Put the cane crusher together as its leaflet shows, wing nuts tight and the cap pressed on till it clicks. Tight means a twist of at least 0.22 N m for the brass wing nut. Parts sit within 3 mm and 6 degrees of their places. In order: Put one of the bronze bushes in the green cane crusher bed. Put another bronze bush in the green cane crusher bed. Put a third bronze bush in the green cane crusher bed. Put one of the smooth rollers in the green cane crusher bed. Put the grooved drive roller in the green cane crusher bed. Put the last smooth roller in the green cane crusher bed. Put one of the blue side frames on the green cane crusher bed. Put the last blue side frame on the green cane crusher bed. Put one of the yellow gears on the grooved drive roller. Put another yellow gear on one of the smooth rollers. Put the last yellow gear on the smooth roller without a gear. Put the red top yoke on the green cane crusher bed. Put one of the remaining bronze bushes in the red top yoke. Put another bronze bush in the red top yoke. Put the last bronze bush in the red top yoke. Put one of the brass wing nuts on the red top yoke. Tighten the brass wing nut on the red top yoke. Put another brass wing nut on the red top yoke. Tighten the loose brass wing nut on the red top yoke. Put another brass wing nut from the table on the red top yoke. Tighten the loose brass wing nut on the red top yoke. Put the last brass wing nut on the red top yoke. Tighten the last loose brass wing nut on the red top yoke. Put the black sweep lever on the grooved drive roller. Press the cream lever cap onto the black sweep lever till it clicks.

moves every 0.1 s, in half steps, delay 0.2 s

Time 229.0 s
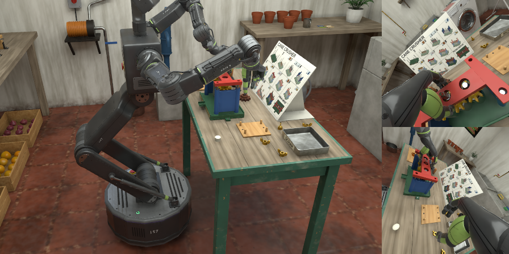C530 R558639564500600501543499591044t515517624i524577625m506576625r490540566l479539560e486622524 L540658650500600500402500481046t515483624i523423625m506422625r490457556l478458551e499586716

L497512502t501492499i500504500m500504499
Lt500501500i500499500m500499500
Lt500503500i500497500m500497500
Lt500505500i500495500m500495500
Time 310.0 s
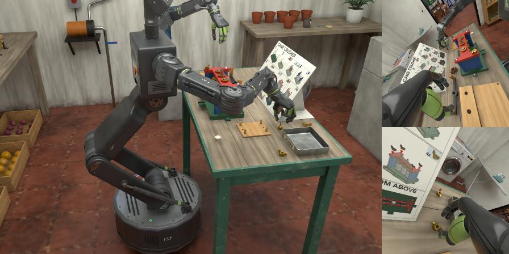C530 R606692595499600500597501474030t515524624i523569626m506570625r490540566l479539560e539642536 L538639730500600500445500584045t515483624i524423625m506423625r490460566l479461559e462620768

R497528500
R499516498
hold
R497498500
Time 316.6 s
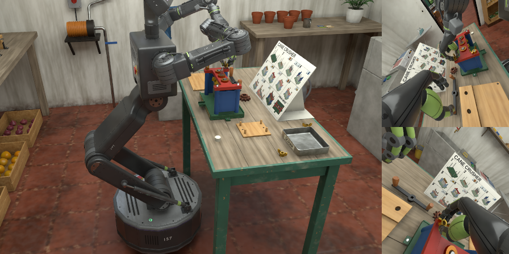C530 R546656681500600500599500517012t515532624i524558625m506560626r490543556l478542551e551607605 L538639730500600500445500584045t515483624i524423625m506423625r490460566l479461559e462620768

hold
Rt501505498i499498499m500497498
Rt500499500i500499500m500499500
Rt500498500i500502500m500502500
Rt500496500i500505500m500504500
Rt500490500i501513500m500512500r500499502l500499501
Rt500486500i500517500m500517499r500497503l501497503
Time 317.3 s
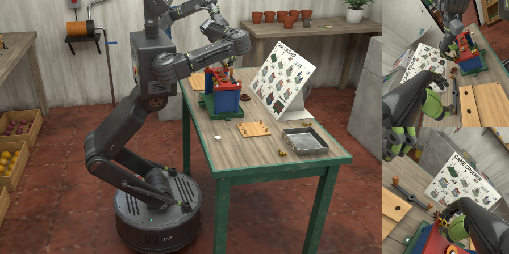C530 R546657681500600500599500517016t515530624i524560625m506562626r490543556l478542551e551607605 L538639730500600500445500584045t515483624i524423625m506423625r490460566l479461559e462620768

Rt500489500i500513500m500512499r500498506l500499504
Rm500506500r500499504l500499503
Rt500499500r500500503l500500506
Rr500500502
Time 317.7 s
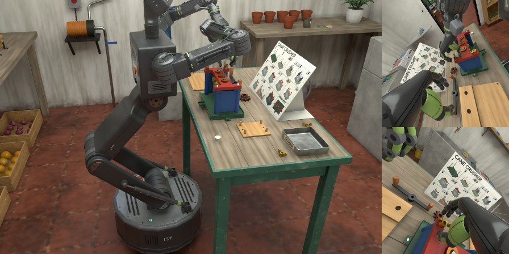C530 R546657681500600500599500517044t515517624i524576625m506577625r490541561l478540554e551607605 L538639730500600500445500584045t515483624i524423625m506423625r490460566l479461559e462620768

R503496498m500499500r500500502
R509492496r500500502
R513490508r500500502
R514492529r500500502
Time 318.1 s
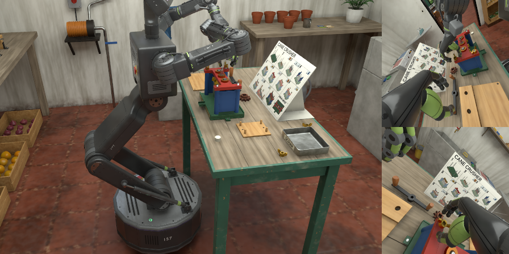C530 R547656681500600500599500517044t515517624i524576625m506577626r490541563l478539559e551607604 L538639730500600500445500584045t515483624i524423625m506423625r490460566l479461559e462620768

R522496536r500500502
R538500524
R546500498
R545498474e507498470
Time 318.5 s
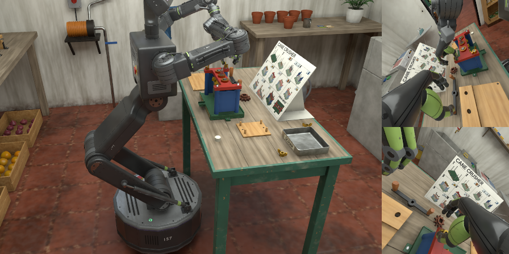C530 R553655687500600500599500517046t514515624i524576625m506576625r490540566l478540559e550608608 L538639731500600500445500584045t515483624i524423625m506423625r490460566l479461559e462620768

R528498457
R504498449t499504500
R480498453t497504500
R459498466
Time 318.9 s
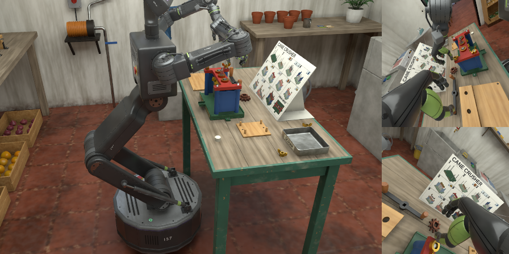C530 R559655681500600501599500517044t519517624i524576625m506576625r490540566l478540559e552608600 L538639730500600500445500584045t515483624i524423625m506423625r490460566l479461559e462621768

R449500488t495499500
R452500516
R466498538t498495500
R489498548t500495500
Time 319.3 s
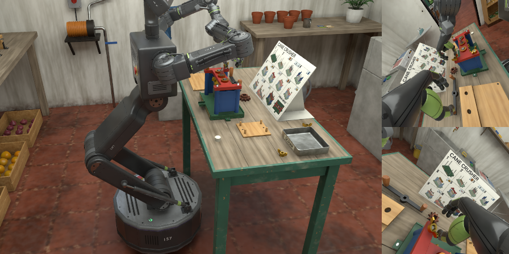C530 R550656678500600501599500517040t513522624i524576625m506576625r490540566l478540559e552607601 L538639730500600500445500584045t515483624i524423625m506423625r490460566l479461559e462621768

R512498543t502495500
R534500529500500500500t504497500
R546500505t506500500e500498497
R547498482e506498475
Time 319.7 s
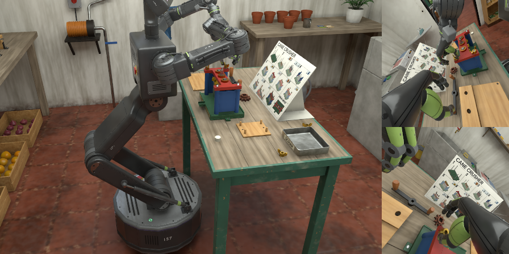C530 R552656687500600500599501517048t511513624i524576625m506576625r490540566l478540559e550608609 L538639730500600500445500584045t515483624i524423625m506423625r490460566l479461559e462621768

R534498462t504505500
R512500449t501507500
R487498450t498507500
R466498458t494505500
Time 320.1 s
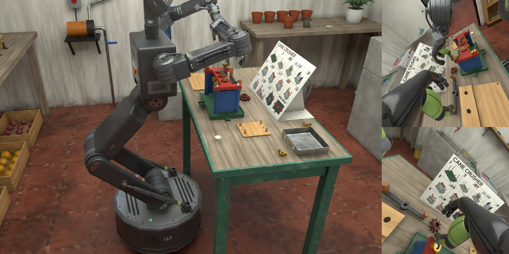C530 R559656682500600500599500517046t522515624i524576625m506576625r490540566l478540559e552608601 L538639730500600500445500584045t515483624i524423625m506423625r490460566l479461559e462621768

R452500479t492501500
R448500504t491497501
R457500530t494494501
R479500546t498493501
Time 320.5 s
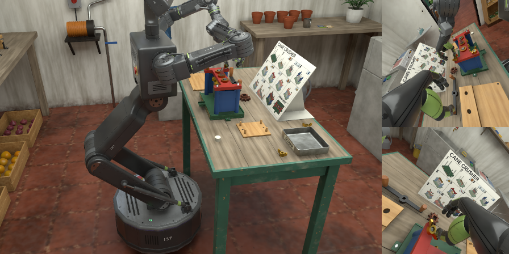C530 R551656677500600500599500517038t514523624i524576625m506576625r490540566l478540559e552607600 L538639730500600500445500584045t515483624i524423625m506423625r490460566l479461559e462621768

R505500546t501494500
R529498536t503496500e494500525
R544498515t505499500e500500503
R547498490t506502500
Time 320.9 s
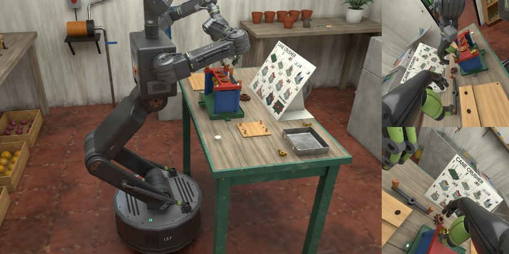C530 R551656687499600499599501517048t509513624i524576625m506576625r490540566l478540559e550607608 L538639731500600500445500584045t515483624i524423625m506423625r490460566l479461559e462620768

R538500467t505505500
R518500451t503507500
R495500446t499507500
R471500454t496506500
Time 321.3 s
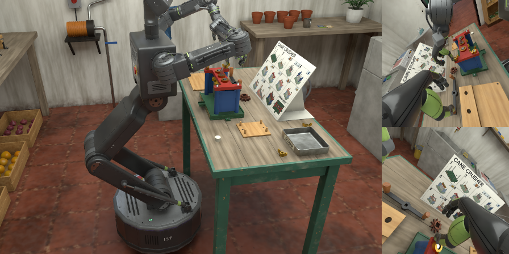C530 R559656682500600500599500517048t520514625i524576625m506576625r490540566l478540559e552608602 L538639730500600500445500584045t515483624i524423625m506423625r490460566l479461559e462620768

R455498474t493502500
R446498498t493498500
R454500522t494495500
R473500540t498494500e486492551
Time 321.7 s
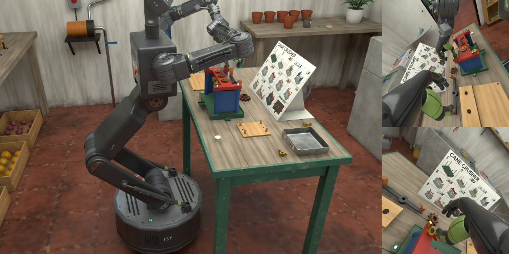C530 R552656677500600500599500517038t514523624i524576625m506576625r490540566l478540559e552607600 L538639730500600500445500584045t515483624i524423625m506423625r490460566l479461559e462620768

R498500547t500494500
R523498540t503495500
R540498520t504498500
R549498496t505501500
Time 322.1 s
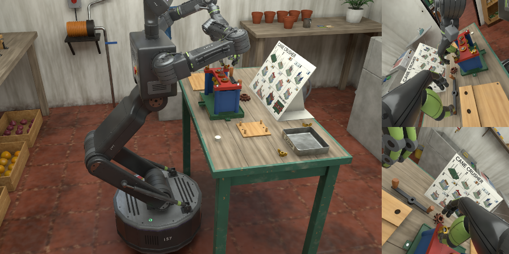C530 R551657686500600500599501517047t510515624i524576625m506576625r490540566l478540559e550607608 L538639730500600500445500584045t515483624i524423625m506423625r490460566l479461559e462620768

R542500473t505504500
R526500455t503506500
R500498447t500507500
R477498450t497506500
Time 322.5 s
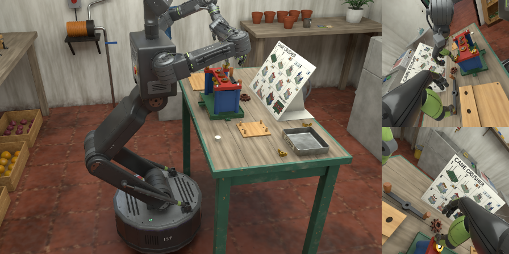C530 R559657683500600500599500517048t519513624i524576625m506576625r490540566l478540559e552608603 L538639730500600500445500584045t515483624i524423625m506423625r490460566l479461559e462620768

R460498467t494503500
R448500491t492499500e494488512
R450500517t493496501
R464500539t497494501
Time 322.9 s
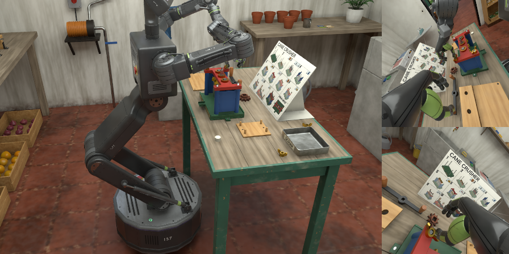C530 R553657677500600500599500516038t515523624i524576625m506576625r490540566l478540559e552607599 L539639730500600500445500584045t515483624i524423625m506423625r490460566l479461559e462620768

R489500546t500494501
R517500542t502495500
R536498525t504497500
R546498501t505500500
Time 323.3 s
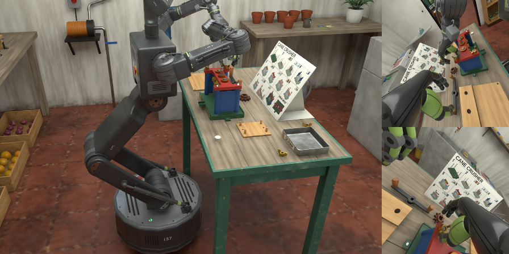C530 R550657686500600499599500517046t510515624i524576625m506576625r490540566l478540559e550607608 L538639730500600500445500584045t515483624i524423625m506423625r490460566l479461559e462621768

R541498482t505503500
R525498476t504507500
R513498478t501510500
Rt497514499
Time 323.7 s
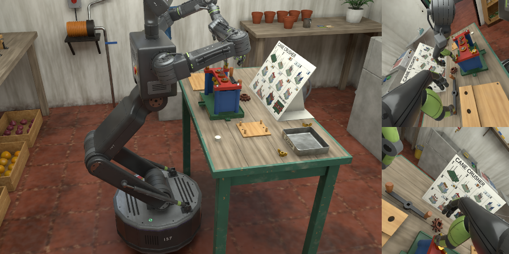C530 R557657685499600500599501517054t520507625i524576625m506576625r490540566l478540559e551609605 L538639730500600500445500584045t515483624i524423625m506423625r490460566l479461559e462621768

Rt494516499
R506500491t492517499
Rt491518498
Rt490519498
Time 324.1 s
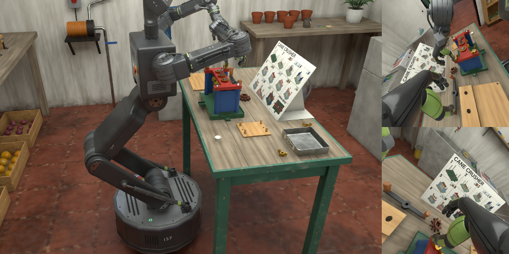C530 R557657684499600500599501517053t522509625i524576625m506576625r490540566l478540559e552609604 L538639730500600500445500584045t515483624i524423625m506423625r490460566l479461559e462620768

Rt489520497
Rt488521497
Rt487522497
Rt487522496
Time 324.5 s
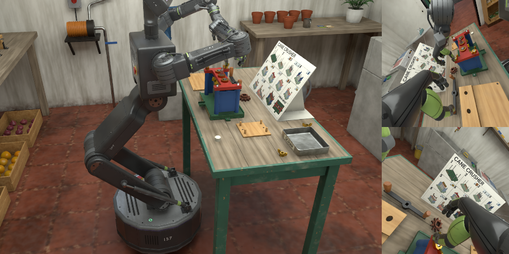C530 R557657684499600501599501517050t521512625i524576625m506576625r490540566l478540559e552609604 L538639731500600500445500584045t515483624i524423625m506423625r490460566l479461559e462620768

Rt487521496
Rt487521496
R508498494t487521495
R502498503t486521495
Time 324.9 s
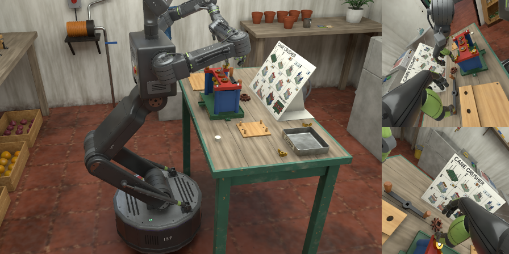C530 R557657685499600501599501517046t518516625i524576625m506576625r490540566l478540559e552609604 L538639731501600500445500584045t515483624i524423625m506423625r490460566l479461559e463620768

R496496511
R490492513
R490480507e489480516
R493462500t496506498e490476507
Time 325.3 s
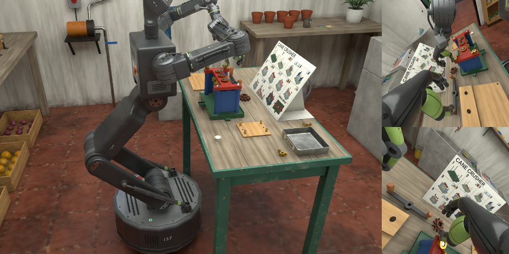C530 R555657688499600500599500516033t509528622i524576625m506576625r490540566l478540559e551609608 L538639730500600500445500584045t515483624i524423625m506423625r490460566l479461559e463620768

R496442488500496500500t504495502i500495500m500495500e492472493
R499424476500492500500t509490504
R508438451500488500500t509491504m500495500
R517480422500486500500t505496502i499500500m500499500
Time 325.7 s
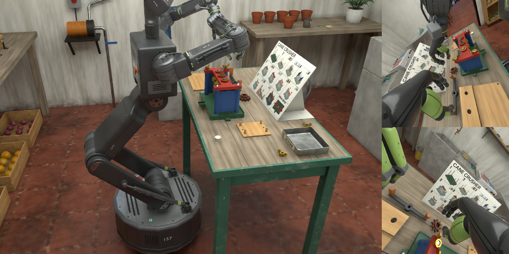C530 R555645686500600500598500519028t510530623i524573625m506573625r490540566l478540559e549602606 L538639730500600500445500584045t515483624i524423625m506423625r490460566l479461559e462621768

R524510402500486500500t502503500i499498500m500498499r500500499l501500499
R526520395500486500500t500499500i500498500m500498500r499500500l501499500e515524386
R523522398500486503500t500498500e503522385
R521522399500486503500r500500501
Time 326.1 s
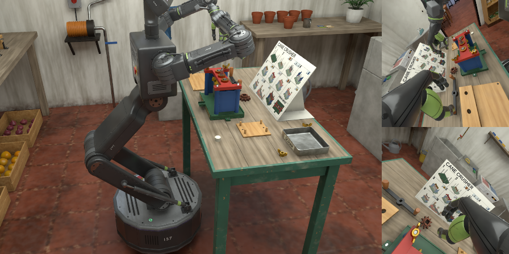C530 R560645667501600500596499529028t515528624i523571625m506570625r490540565l479539559e553605584 L539639730500600500445500584045t515483624i524423625m506423625r490460566l479461559e462620768

R521520399500486500500
R523520398500486500500
R523522398498486501500
R524522399498486501500
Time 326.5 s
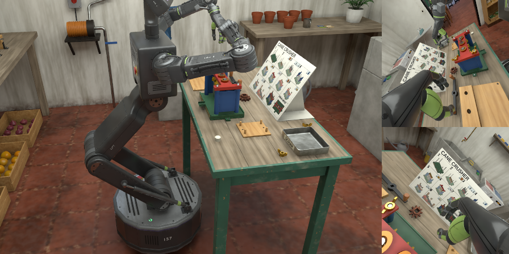C530 R566650645500600500592500540030t515524624i524570625m506569625r490540566l479539559e550612558 L538639730500600500445500584045t515483624i524423625m506423625r490460566l479461559e462621768

R524520399501486502500
R523520398501486502500e435532401
R523520398500486500500e430528410
R523520400500486500500e428528421
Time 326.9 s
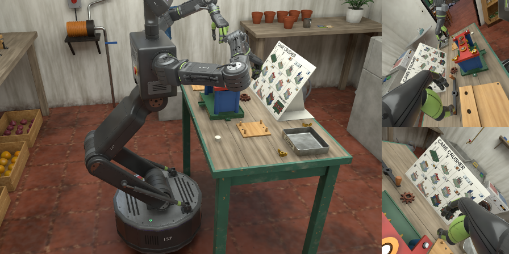C530 R572655623500600500587500549030t515524624i524570625m506569625r490540566l479539559e538620536 L538639730500600500445500584045t515483624i524423625m506423625r490460566l479461559e462621768

R523522400500486500500e428528434
R523522400500486500500e429520446
R523520400501486502500
R524518399501486502500
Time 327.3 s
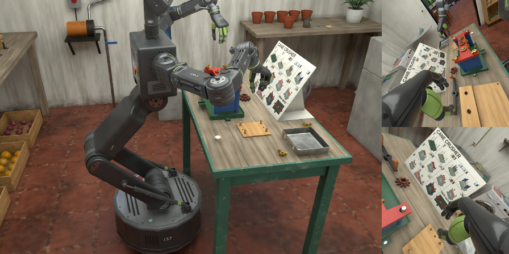C530 R577660601500600500582500558030t515524624i524570625m506569625r490540566l479539559e523626521 L538639730500600500445500584045t515483624i524423625m506423625r490460566l479461559e462621768

R523520400500486500500
R523520400500486500500
R524520402500486500500
R524520402499486498500
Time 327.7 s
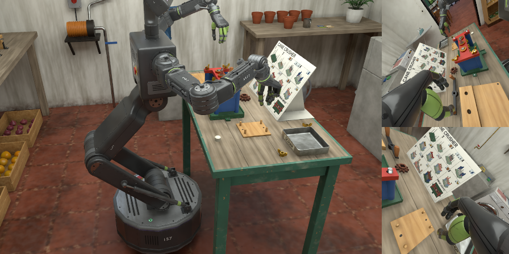C530 R583664579500600501575500566030t515524624i524570625m506569625r490540566l479539559e510629513 L538639730500600500445500584045t515483624i524423625m506423625r490460566l479461559e462621768

R524520402499486498500
R522520403500486500500
R521522402500484500500
R522526403500484500500
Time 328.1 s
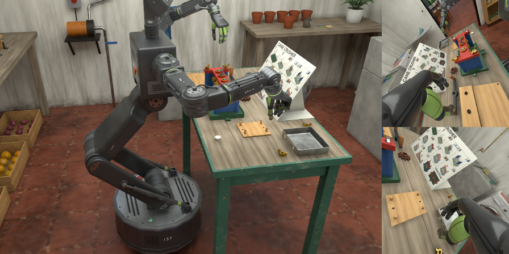C530 R589669558500600500568500573030t515524624i524570625m506569625r490540566l479539559e505630511 L538639730500600500445500584045t515483624i524423625m506423625r490460566l479461559e462621768

R518542424500486500500
R509566458499488498500
R502572483
R499558496
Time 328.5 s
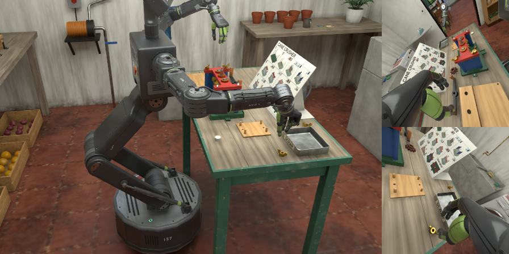C530 R593680541500600501560500580030t515524624i524570625m506569625r490540566l479539559e507631512 L538639730500600500445500584045t515483624i524423625m506423625r490460566l479461559e462621768

R497536500
hold
R498500501
hold
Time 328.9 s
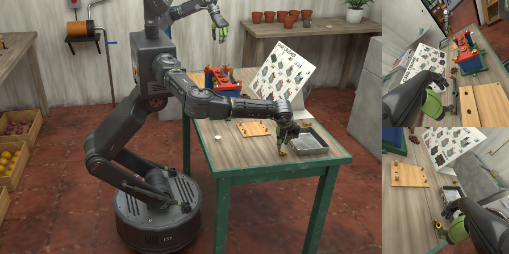C530 R594689541500600500560500580030t515524624i524570625m506569625r490540566l479539559e508631512 L538639730500600500445500584045t515483624i524423625m506423625r490460566l479461559e462621768

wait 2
R497496502500498500500
hold
R497496502500500500500
R498498501
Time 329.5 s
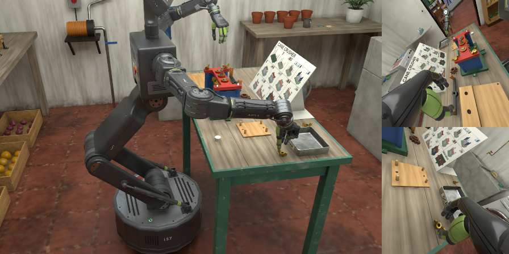C530 R593689541500600500559500581030t515524624i524570625m506569625r490540566l479539559e508631512 L538639730500600500445500584045t515483624i524423625m506423625r490460566l479461559e462621768

hold
R498498501
R498500501
R504510499
R510524500
R510532500
R507536500
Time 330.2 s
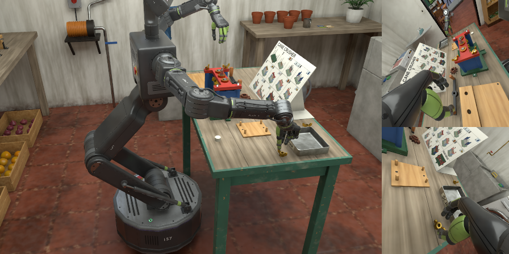C530 R594691541500600500559500581030t515524624i524570625m506569625r490540566l479539559e510632513 L538639730500600500445500584045t515483624i524423625m506423625r490460566l479461559e462621768

R503532500
R498526501
R497514500
hold
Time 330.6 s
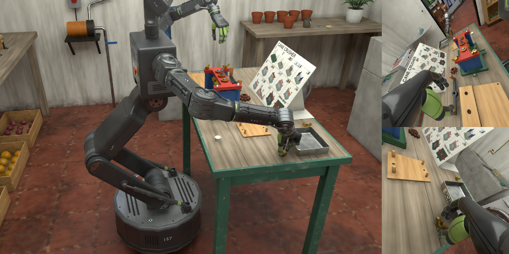C530 R596699541500600500559500581030t515524624i524570625m506569625r490540566l479539559e512633514 L539639730500600500445500584045t515483624i524423625m506423625r490460566l479461559e462621768

hold
Rt500505500i500496500m500495500
hold
Rt500505500i500496500m500495500
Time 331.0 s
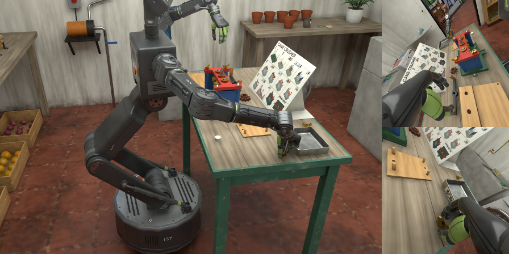C530 R596700541500600500559500581029t515525624i524569625m506568625r490540566l479539559e512634514 L538639730500600500445500584045t515483624i524423625m506423625r490460566l479461559e462621768

Rt500505500i500496500m500495500
R498498501t500504500i500496500m500495500
Rt500504500i500496500m500495500
Rt500505500i500495500m500495500
